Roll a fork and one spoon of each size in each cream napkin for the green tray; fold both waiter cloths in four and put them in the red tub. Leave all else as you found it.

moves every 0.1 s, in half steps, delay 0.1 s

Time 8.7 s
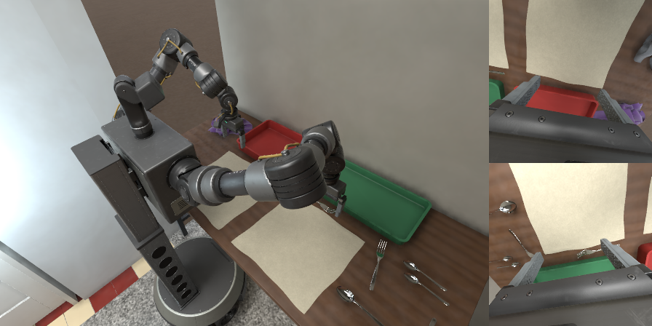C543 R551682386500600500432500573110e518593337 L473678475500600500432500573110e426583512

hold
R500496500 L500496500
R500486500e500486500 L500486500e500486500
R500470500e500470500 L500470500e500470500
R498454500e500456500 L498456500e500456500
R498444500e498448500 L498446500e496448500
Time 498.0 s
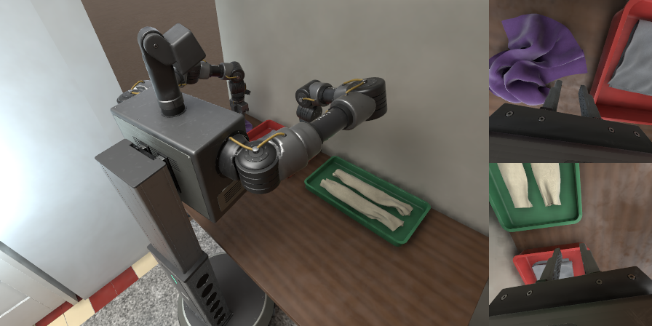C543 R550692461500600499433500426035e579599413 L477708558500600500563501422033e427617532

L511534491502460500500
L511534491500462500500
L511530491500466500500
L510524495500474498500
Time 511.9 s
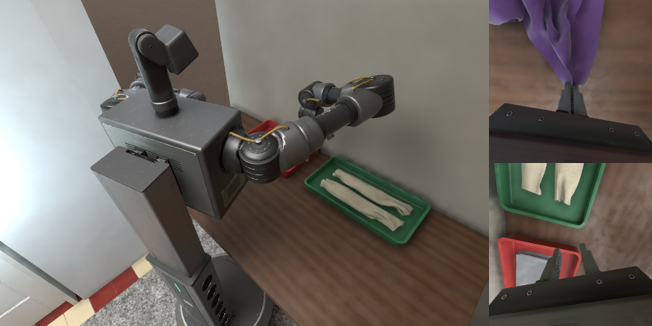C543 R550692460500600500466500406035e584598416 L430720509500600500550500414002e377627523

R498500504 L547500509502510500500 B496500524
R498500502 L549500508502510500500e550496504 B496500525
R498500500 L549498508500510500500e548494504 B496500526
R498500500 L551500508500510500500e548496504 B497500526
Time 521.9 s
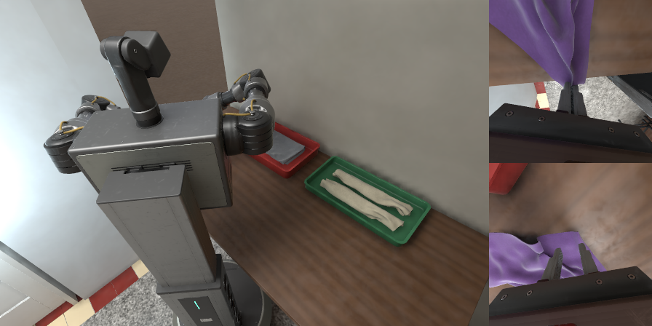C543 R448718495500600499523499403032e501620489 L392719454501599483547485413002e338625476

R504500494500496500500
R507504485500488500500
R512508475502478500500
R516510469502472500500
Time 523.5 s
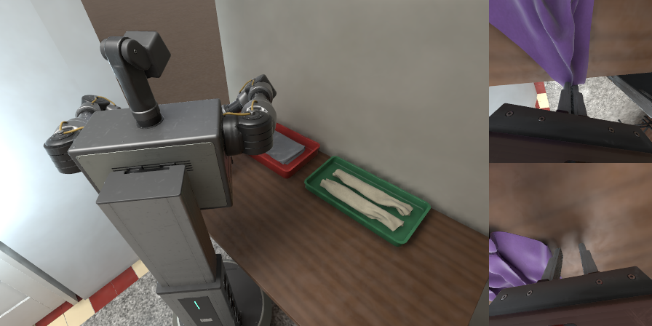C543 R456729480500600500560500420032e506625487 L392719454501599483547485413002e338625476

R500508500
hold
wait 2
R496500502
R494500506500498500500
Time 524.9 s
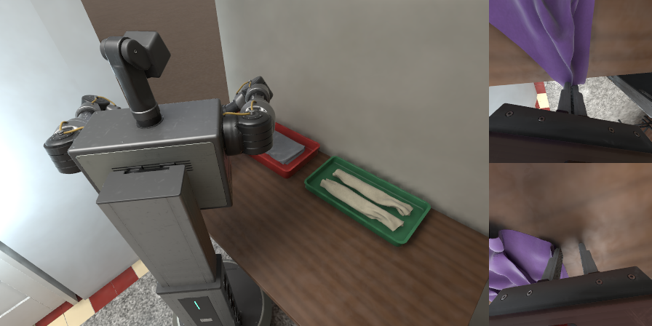C543 R452731484500600500560500420032e502627487 L392719454501599483547485413002e338625476

R487500515
R487500515
R487500517
R487500515
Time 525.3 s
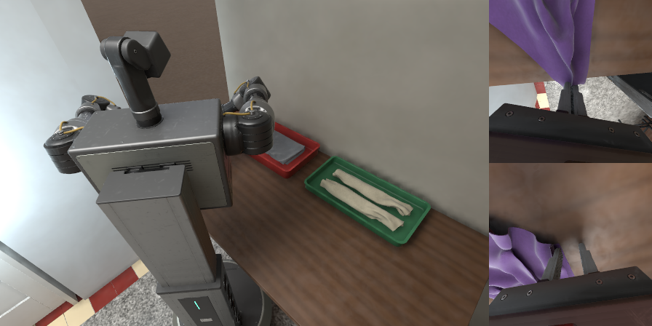C543 R450731487500600500560500420032e500627487 L392719454501599483547485413002e338625476

R487500515
R487500515
R487500517
R489500515498498500500
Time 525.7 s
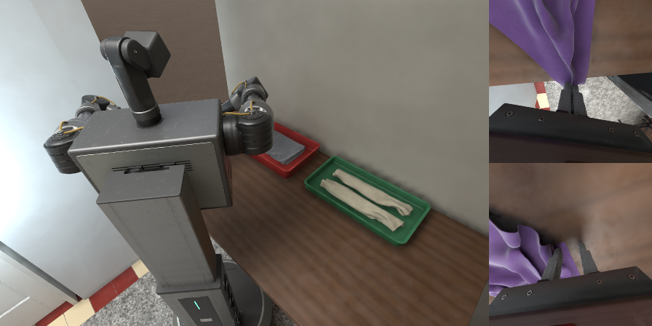C543 R447731490500600500560500420032e497627487 L392719454501599483547485413002e338625476

R491500513
R493500511
R494500506
hold
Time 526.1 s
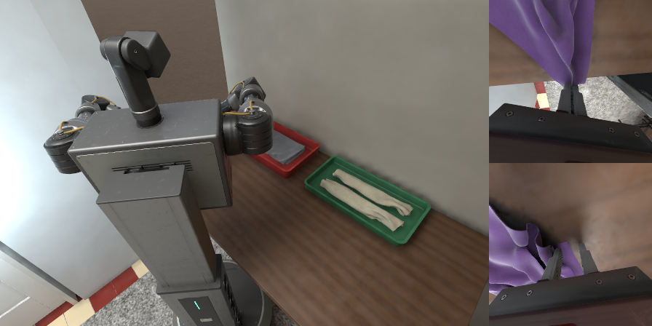C543 R445731493500600499561499421032e495627487 L392719454501599483547485413002e338625476

hold
hold
R500498502502500502493
R498496504504498502487
R496496506504496504500
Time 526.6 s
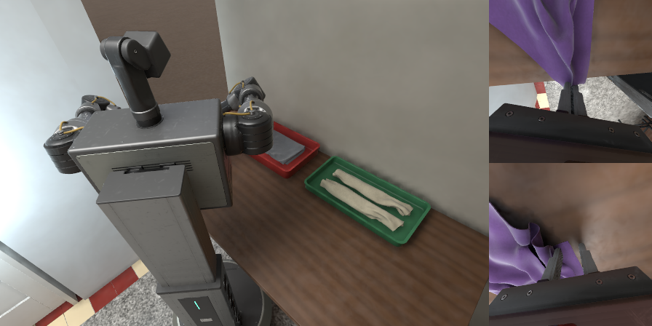C543 R445731493500600500561500421032e495627487 L392719454501599483547485413002e338625476

R496496506504496504487
R496498506504496504500
R496500506502496502495
R496502506502496502500
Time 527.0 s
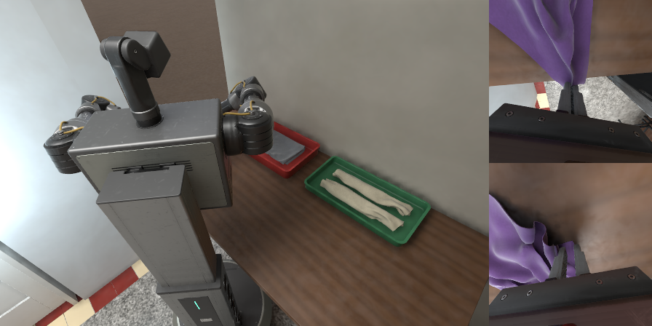C543 R444730495498600503563504422015e496626488 L392719454501599483547485413002e338625476

R496502504502496502500
R496500504502496502500
R496500504
hold
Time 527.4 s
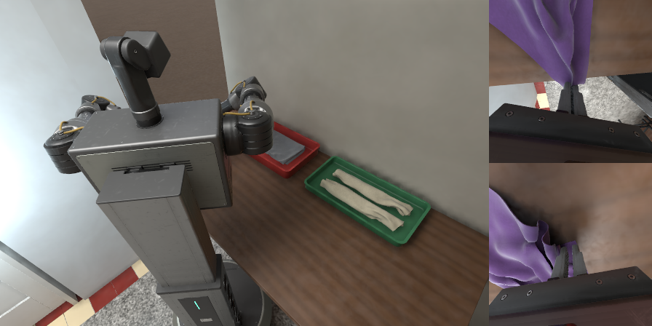C543 R444731496496600504565505424009e496626487 L392719454501599483547485413002e338625476

hold
hold
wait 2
R500502500
hold
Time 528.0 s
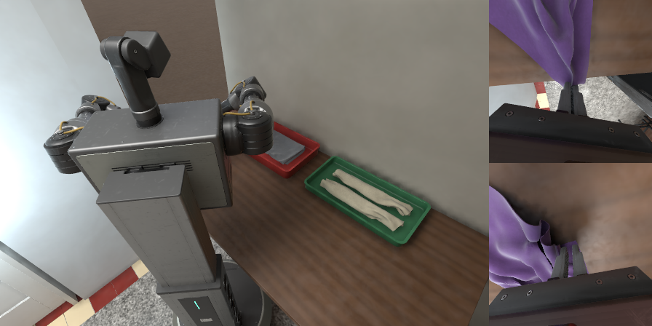C543 R443731496496600504565505424009e496626487 L392719454501599483547485413002e338625476

R500504500
hold
R500502500502500500497
R500502500
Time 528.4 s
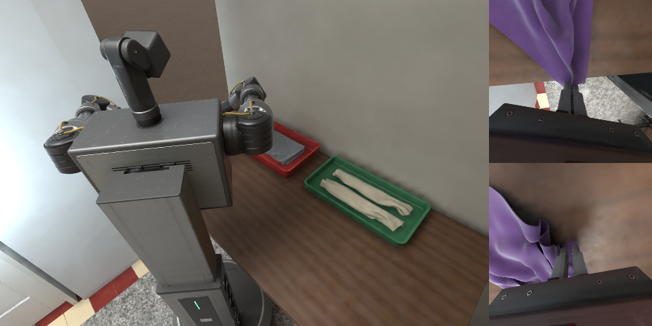C543 R443731496496600504565505424009e496627487 L392719454501599483547485413002e338625476

hold
hold
R500502500500500500507
hold
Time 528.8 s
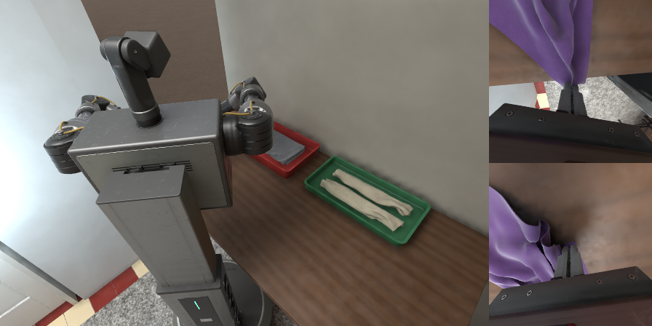C543 R443731496496600505565506424003e496627487 L392719454501599483547485413002e338625476

hold
R500502500
R500502500500500500504
R498500502
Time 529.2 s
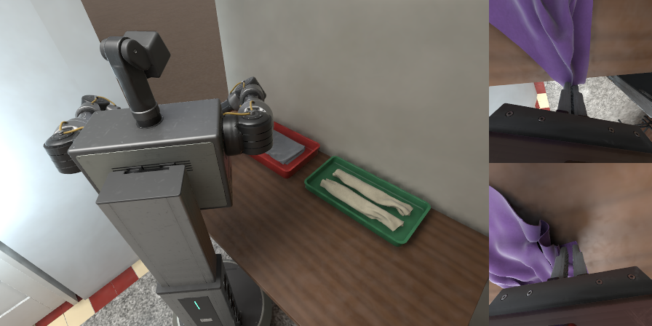C543 R443731496496600505565506424010e496627487 L392719454501599483547485413002e338625476

R498502502500500500504
R496502504
R496502502500500500504
R496500504
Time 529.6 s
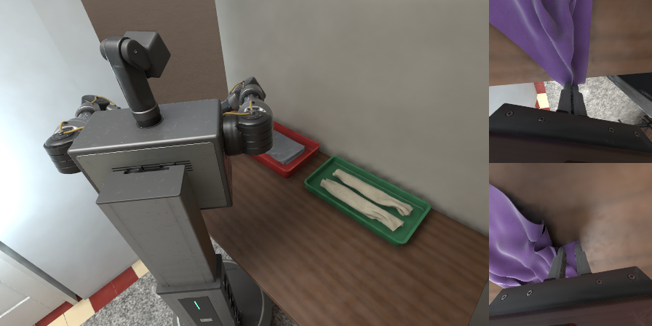C543 R443731497496600504565506424021e495627487 L392719454501599483547485413002e338625476

R496502504500500500504
R496502504
R496500504500500502504
R496500504
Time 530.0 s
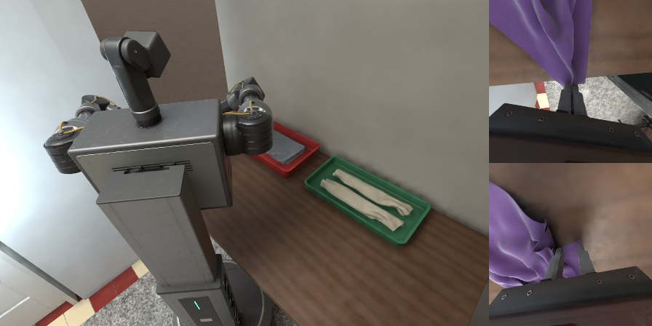C543 R442731497497600504565506424029e494627487 L392719454501599483547485413002e338625476

R496502504500500500503
R496502502
R496502502
hold
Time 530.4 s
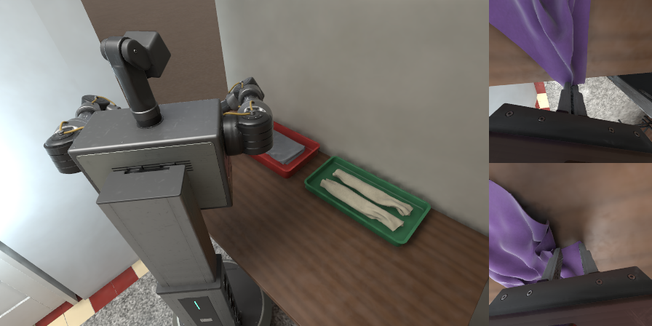C543 R441731498496600504565506424032e494627487 L392719454501599483547485413002e338625476

hold
hold
hold
hold
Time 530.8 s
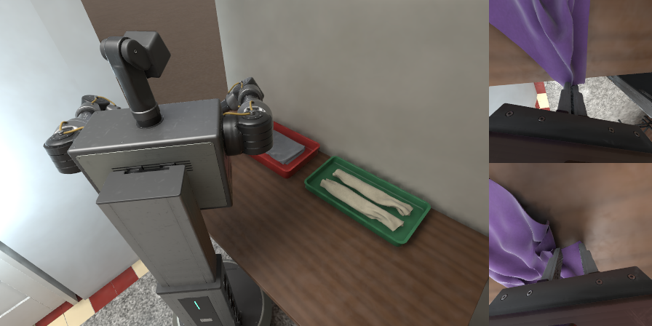C543 R441731498496600504565506424032e493627487 L392719454501599483547485413002e338625476

R500504502498498498500
hold
R500504500496500496500
R500504500496500496500
R498504500496500496500
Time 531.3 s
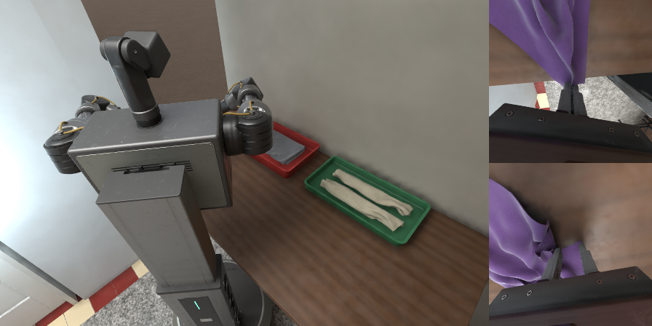C543 R441731498497600503566504425032e492627487 L392719454501599483547485413002e338625476

hold
R500504500498500498500
hold
R500504500498500498497
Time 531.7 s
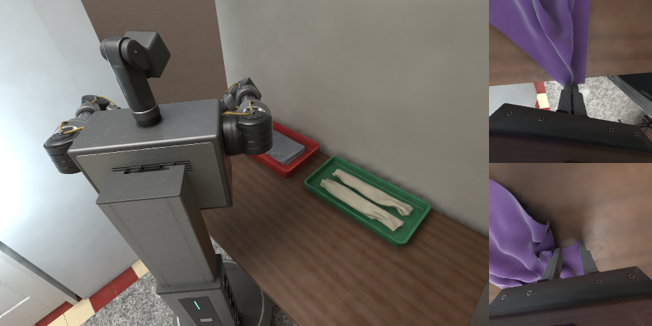C543 R441731498499600501566501425032e491627487 L392719454501599483547485413002e338625476

hold
hold
R502506498
R502506498500500500497
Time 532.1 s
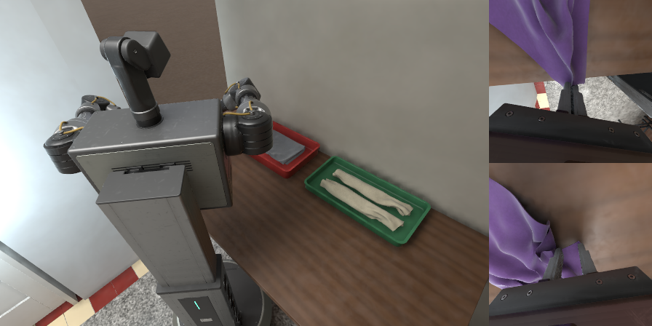C543 R441731498500600500566500425029e490627487 L392719454501599483547485413002e338625476

R502504498
R502504498500500500495
hold
R502506498498500498496
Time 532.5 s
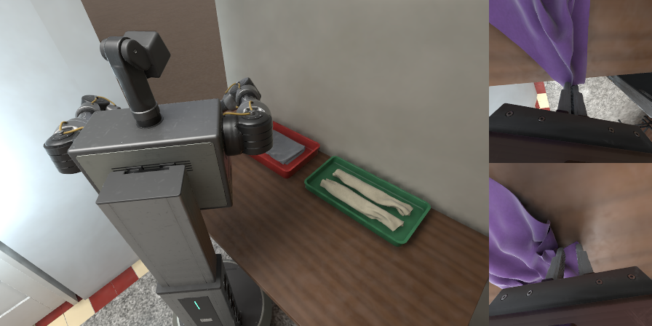C543 R441731498499600501566501425022e490627487 L392719454501599483547485413002e338625476

hold
R502504500500500498496
hold
R502506498500498500495 L500500500
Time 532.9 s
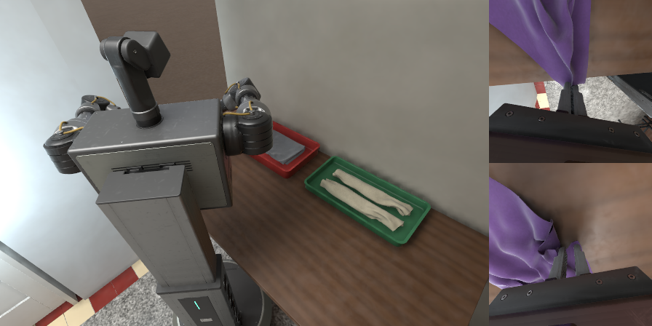C543 R441731498499600500566501425015e490627487 L392719454501599483547485413002e338625476

hold
R502504498498500500497
hold
R502506500498500498495
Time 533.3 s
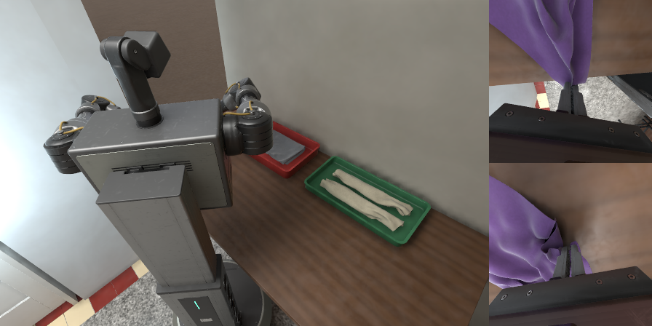C543 R441731498499600501566501425005e490627487 L392719454501599483547485413002e338625476

hold
hold
R502504498
R502504498500500500500
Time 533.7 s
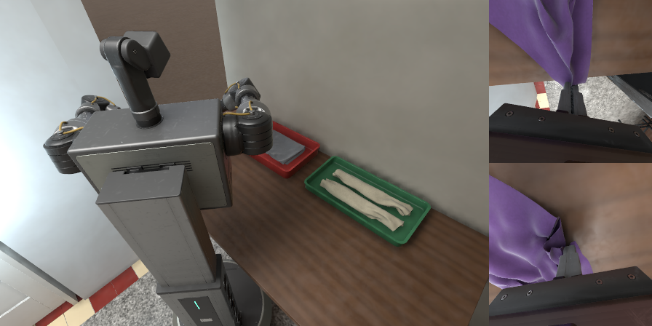C543 R441731498499600500566500425000e490627487 L392719454501599483547485413002e338625476

hold
R502506500
hold
R502504500
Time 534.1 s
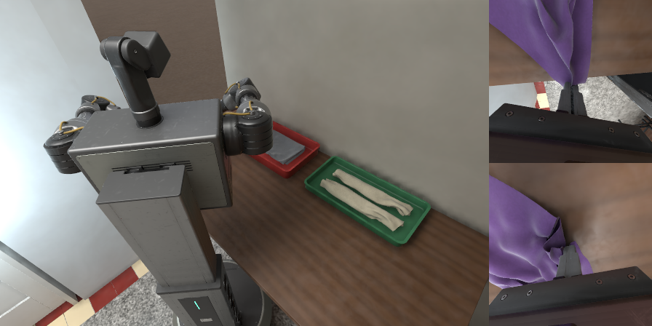C543 R441731498499600500566501425000e490627487 L392719454501599483547485413002e338625476

hold
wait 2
R504504498
R506504494
R511504489
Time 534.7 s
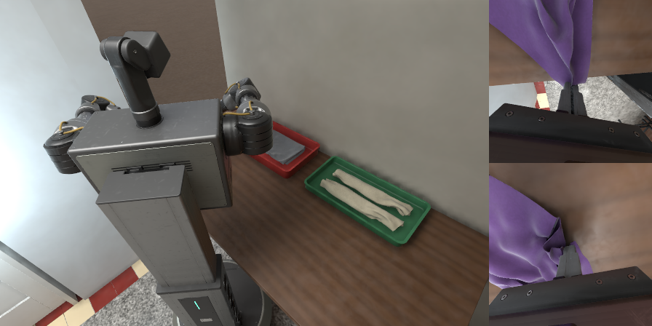C543 R441731498499600500566501425000e490627487 L392719454501599483547485413002e338625476

R513504485
R517504485
R517504483
R517504483
